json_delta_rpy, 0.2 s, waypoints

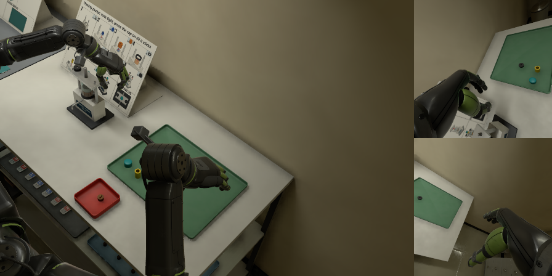R 418 -325 1228, 0 0 -100, 100 0 0, 96, tips 15 -12 123, 21 106 124, 4 106 125, -13 107 122, -28 104 102. L 569 261 1035, 0 0 -100, -85 53 1, 29, tips 15 -25 124, 23 -69 126, 6 -69 125, -10 -40 66, -21 -39 59. Base. Camera 9 -709 2017, 50 46 -74, 75 -65 11

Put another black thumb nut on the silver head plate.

{"right": {"position": {"x": 0.2, "y": -0.1, "z": -0.2}}, "left": {"position": {"x": 14.0, "y": -89.0, "z": -48.5}, "rotation": {"roll": -0.3, "pitch": -0.3, "yaw": 4.0}, "thumb": {"thumb_x": -0.1, "thumb_y": -0.1, "thumb_z": 0.0}, "middle": {"middle_x": -0.2, "middle_y": 0.4, "middle_z": -0.1}, "ring": {"ring_x": -0.1, "ring_y": 0.0, "ring_z": 0.2}, "little": {"little_x": 0.3, "little_y": 0.0, "little_z": -0.1}}, "base": {"forward": 0.2, "left": 0.0, "turn_left": 0.0}}
